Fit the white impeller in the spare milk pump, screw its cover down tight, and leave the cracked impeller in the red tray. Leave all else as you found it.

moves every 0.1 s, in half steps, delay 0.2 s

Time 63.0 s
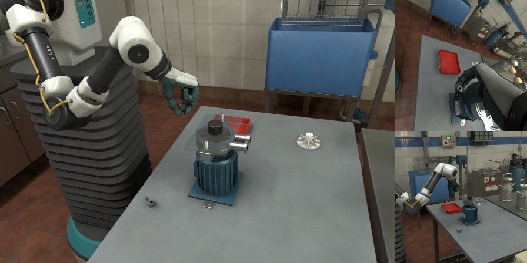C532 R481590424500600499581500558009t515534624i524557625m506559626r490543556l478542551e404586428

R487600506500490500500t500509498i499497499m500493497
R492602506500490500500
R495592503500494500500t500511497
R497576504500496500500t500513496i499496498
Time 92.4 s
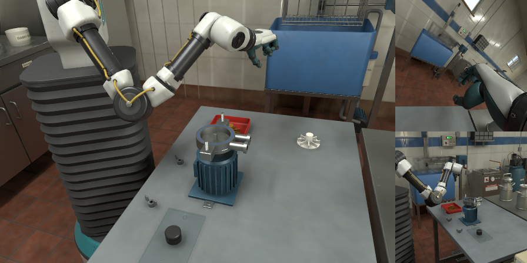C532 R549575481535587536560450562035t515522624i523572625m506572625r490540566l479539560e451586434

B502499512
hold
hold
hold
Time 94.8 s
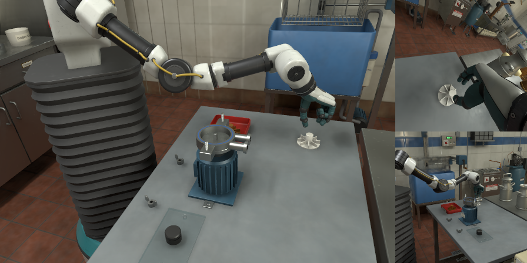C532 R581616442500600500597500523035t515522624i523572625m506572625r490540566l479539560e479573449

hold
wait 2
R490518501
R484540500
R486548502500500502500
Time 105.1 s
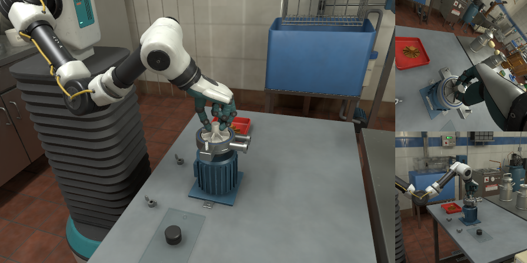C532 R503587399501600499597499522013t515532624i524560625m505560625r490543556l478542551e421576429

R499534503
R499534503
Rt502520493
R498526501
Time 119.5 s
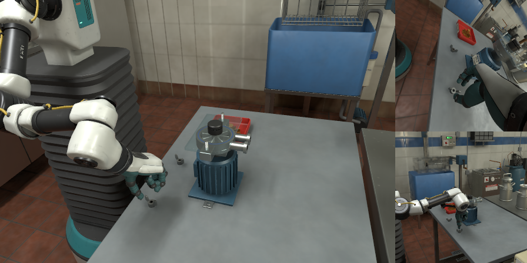C532 R460622384500600500572500570027t515526624i524568625m506568625r490540566l479539560e379575410

R499532503500492500500
R497524504500498500500t500506500i500496500m500495500
R497514504
R498504501i500496500m500495500
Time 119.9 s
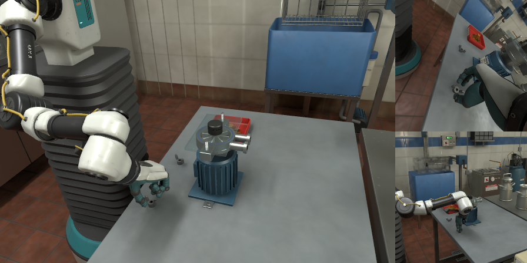C532 R460629384500600500560499580027t515526624i524568625m506568625r490540566l479539560e387578413

Rt500505500i500496500m500495500
Rt500504500i500496500m500495500
Rt500504500i500496500m500495500
R499496503t499500500i500496500m501500500
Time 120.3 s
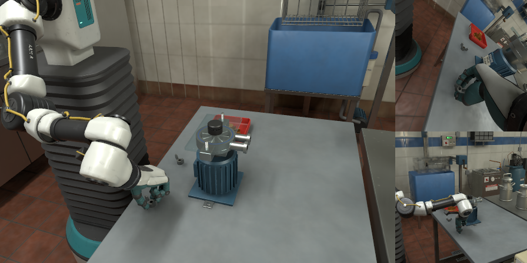C532 R460631384500600500560500580016t515532625i524563625m506562625r490540566l479539560e388578414

Ri500496500
Rt500500499i500497500m500501499
Rt501508498i500499499m499495498r500500499l500500499
Rt502514497i499498499m499493498r500500497l501500497
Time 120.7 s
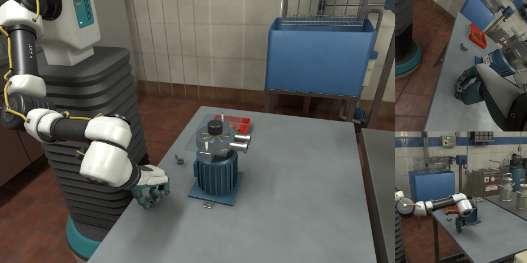C532 R460631384500600500560500580013t515532625i524559625m507561626r490540566l479539560e388578414

R499494503t501510498i499499499m500495499
R499482503t501510497i499497499m500494498r500500497
R499464503i499496498m500493497r500500497l501500497
R499438503t500510497r500500497
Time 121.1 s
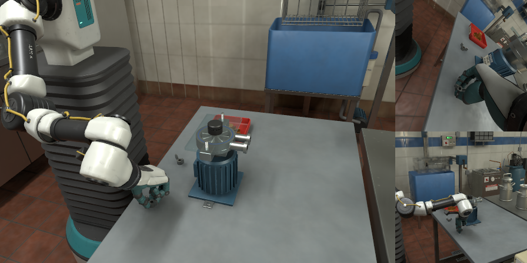C532 R460631384500600500560500580010t516535625i524559625m506560626r490540564l479539557e388578414

R501416502500502500500r500500497
R507400501r500500497l500500498
R517390503500504500500
R528388502500504500500
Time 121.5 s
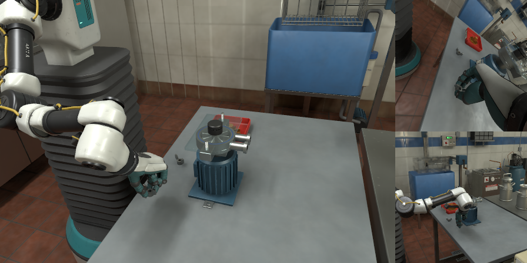C532 R460619384500600500560500580010t516534624i523559625m506560626r490540561l479539555e385575410

R537394502500504500500i500497499r500501498l500501498
R555400503500504500500
R570410502500504500500
R583426502500504500500r499501499l500501499
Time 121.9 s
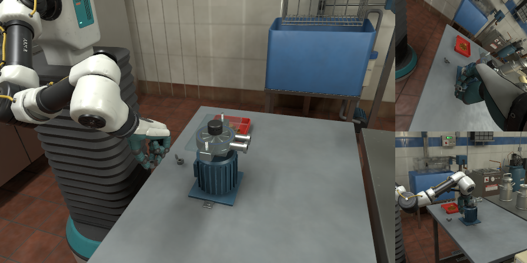C532 R466596384500600500562500578010t516534625i523559625m506560626r490540559l479539553e390568406

R592440503500504500500
R594460502500504500500
R588478502t500513496i499496499m500491496r500502499l500501500
R557502504t500514495i499495499
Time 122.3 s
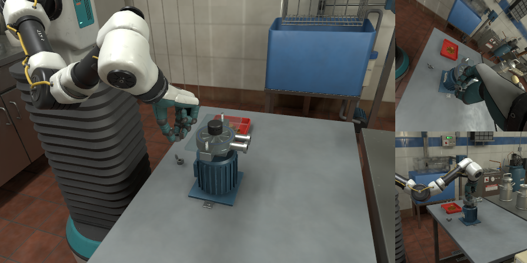C532 R484580384500600501565499576010t516535625i524558625m506560626r490541557l478541551e415560412

R524520504
R503522501t500512496i499496499m499492496
R498510501t499509497i499497499m499492497
hold
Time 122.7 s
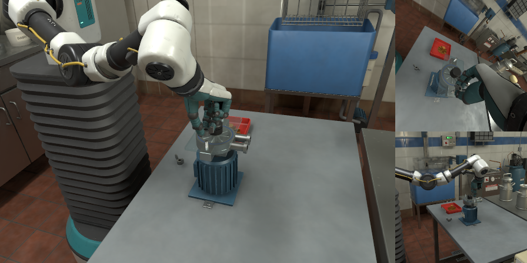C532 R497580384500600501566499575009t516535624i524558625m507560626r490543556l478542551e429550417

hold
Rt500510497
hold
hold
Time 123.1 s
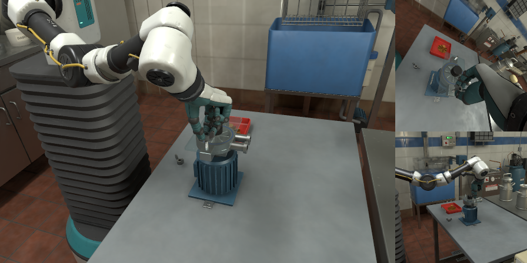C532 R497582384500600500566500575010t515534624i523558625m506560626r490543556l478542551e429551417

R495502504
R496508506
R496510506
R498508505
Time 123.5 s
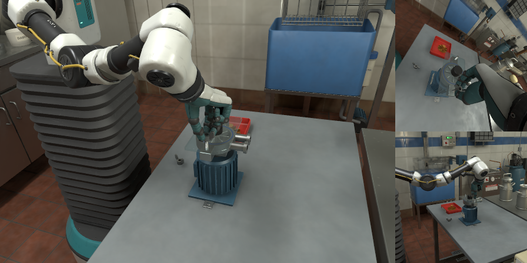C532 R497583384500600500566500575010t515534624i523558625m506560626r490543556l478542551e429552417

R497504504
hold
hold
hold
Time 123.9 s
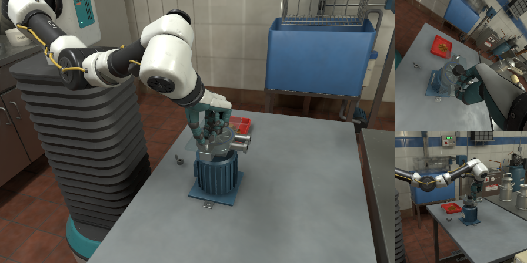C532 R497585384500600500566500575010t515534624i523558625m506560626r490543556l478542551e428553418

R497504504
R499512503498504501500
R499508503498516501500
R497500504500530500500
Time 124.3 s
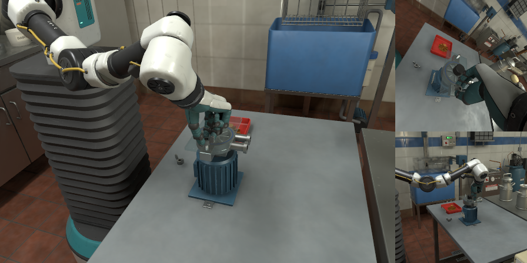C532 R497586384500600500566500575010t515534624i523558625m506560626r490543556l478542551e428553418

R497500504500542500500t499512496m499492496
R497500504500550500500t501514496
R497500504500554500500t502515495i500497499m499490495
R499500503500556500500
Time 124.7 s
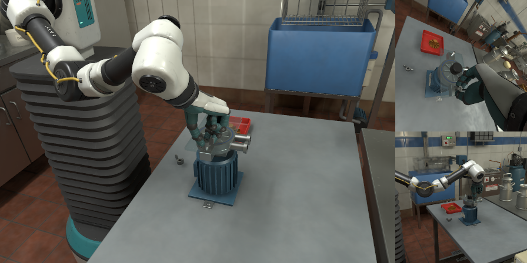C532 R497586384500600500582500557009t514534624i523557625m506560625r490543556l478542551e423560418

R499500503500554500500
R499498503500548500500t502510497i499498499m500492497
R499498503500530500500t501503499i499499500m500497499
R499498503500512500500t500499500i500501500m500501500
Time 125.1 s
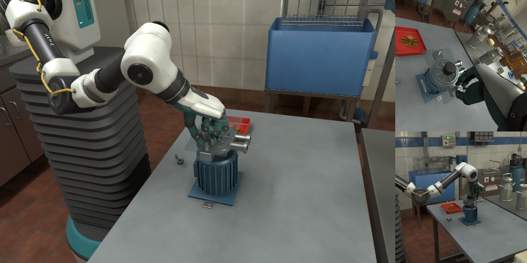C532 R497587384500600500598500521008t513535624i524557625m505560625r490543556l478542551e416570419

Rt500497500i500503500m500503500
Rt500495500i500505500m500505500
R497496504t501491500i500510500m500509500r500499502l500499501
Rt502493500m501506500r500498506l501498505
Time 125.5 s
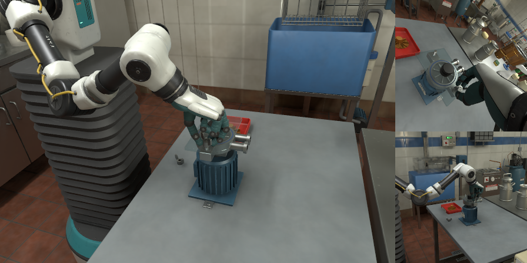C532 R497587384500600500599500512013t513532624i524559625m505562625r490543556l478542551e415572420

Ri500506501r500499504l500499504
R499490503t501499500r500499503l500499503
R499458503r500500502l500500502
R496430506499500498500t500502500m500499500r500499505l501499504
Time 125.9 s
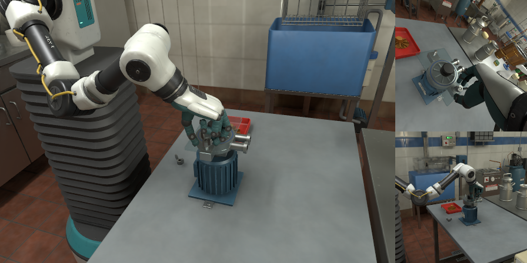C532 R497587384500600500599500512028t515525624i524569625m506569625r490541561l478540555e415572420

R482446531494496492500t500501500i500499500r500500502l501500502
R468486562489488481500r500500502l500500502
R458518580483482473500r500500502l500500501
R453532587476478467500r500500502
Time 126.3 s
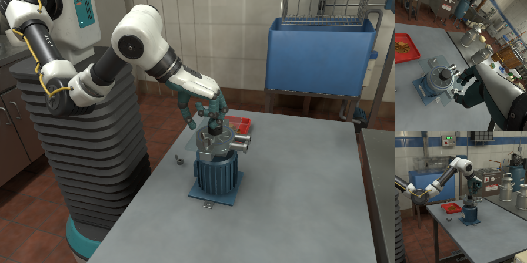C532 R495577388505600497599496514027t515526624i524568626m506568625r490541564l479539558e414571419

R455542590475474470500
R456552590478470477500
R462562583485468492500
R466568574492468506500
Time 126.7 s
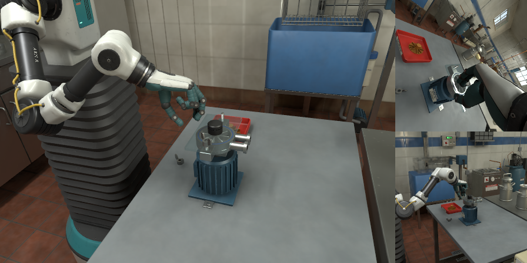C532 R486585406528594482592479533027t515526624i524568626m506568625r490541566l478539559e389585421

R474576561501470521500
R479582550511472532500
R488590539516474539500
R493590528518478538500
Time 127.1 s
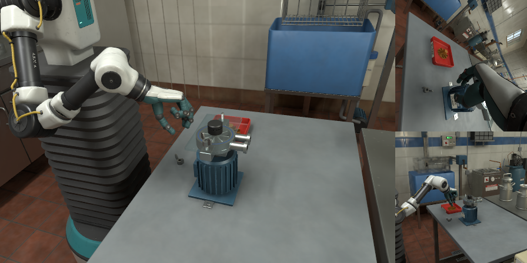C532 R479601420524596485583487554027t515526624i524568626m506568625r490541566l478539559e379592429

R497572517516484528500
R497548508510490515500
R497524504503494507500
R499508503
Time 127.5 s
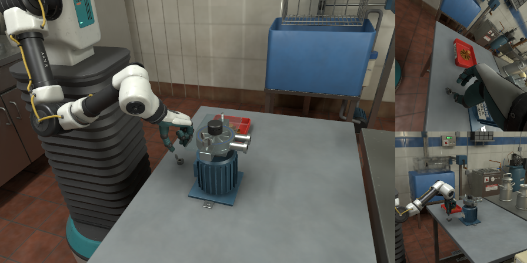C532 R477620426502600500575499566026t515526624i524568626m506568625r490541566l478539559e390596437

hold
hold
hold
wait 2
R498518501
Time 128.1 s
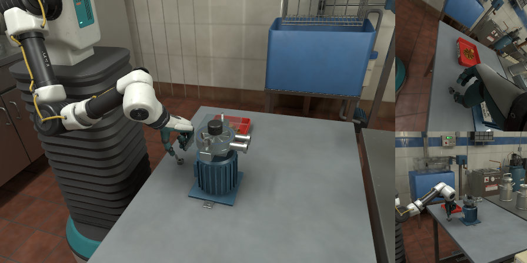C532 R477622426500600500575500566026t515526624i524568626m506568625r490541566l478539559e391596438

R498536501501498502500
R498540501
R500532500t500504500i500494500m500495500
R501520502
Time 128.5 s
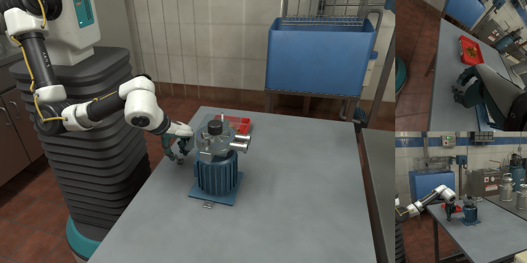C532 R476627426499600500574500567026t515526624i524568626m506568625r490541566l478539559e391596439

R501506502t500504500i500494500m500495500
Rt500504500i500494500m500495500
Ri500494500m500495500
Rt500503500i500494500m500495500
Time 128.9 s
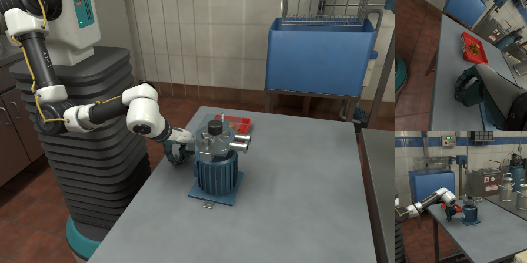C532 R477631425500600500574500567017t515530624i524562626m506563625r490541566l478539559e391597440

Rt500499500i500498499m500495500
Rt500504499i499497499m500499499
Rt501510497i499496498m500497498r500500498l501500498
Rt502516495i499494498m499496497r500500497
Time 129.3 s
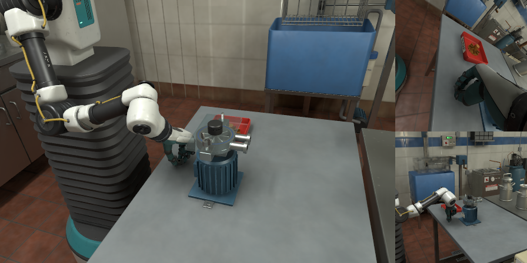C532 R477631425500600500574500567012t515530625i524557626m507558626r490541566l478539559e391597440

Rm499494497l501500497
R499494503i499493498m499493497r500500497
R499482503r500500497l501500498
R499466503t500508498i499495498m500495497l500500498
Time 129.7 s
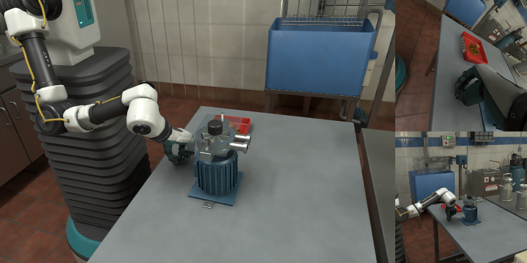C532 R477631425500600500574500567009t515534623i524556625m506559625r490540563l479539556e391597440

R499442503r500500497l500500498
R501422502m500495498l500500498
R503406501i499497499r500501497l500501498
R504398500
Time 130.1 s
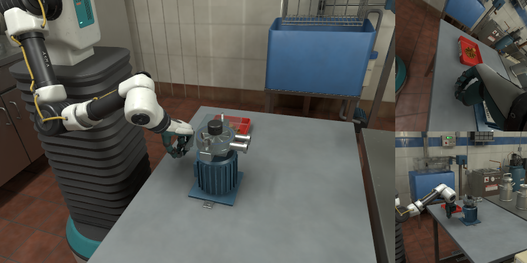C532 R477622425500600500574500567009t515533624i524555625m506559625r490540560l479539554e391596438

R508394498
R514392498r499501498l500501499
R522396496
R531400492
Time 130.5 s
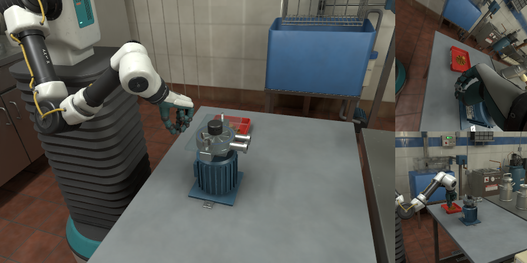C532 R478600425500600500574500567009t515533624i524556625m506559625r490541558l479540553e396591431

R547412487r500501499l500501499
R564422481
R579444475
R589466473
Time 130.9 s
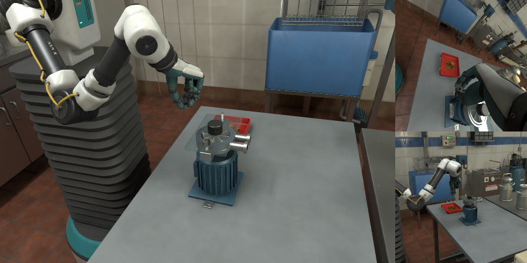C532 R487581422500600500574500567009t515533624i524556625m506559625r490542556l478542551e411582428

R585496473t500511497i498495498m500494497
R571516477t501512496i498494498m500493497
R540530487t501513496
R513532496m500492497
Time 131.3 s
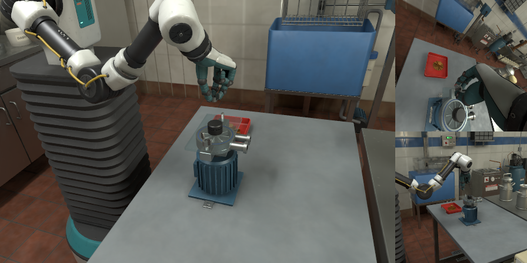C532 R507577415499600501574500567009t515533624i524556625m506559625r490543556l478542551e433566433

R498522501t500510497i499495498m500493497
R497508504t500508498i499496499m500494498
hold
R499498503
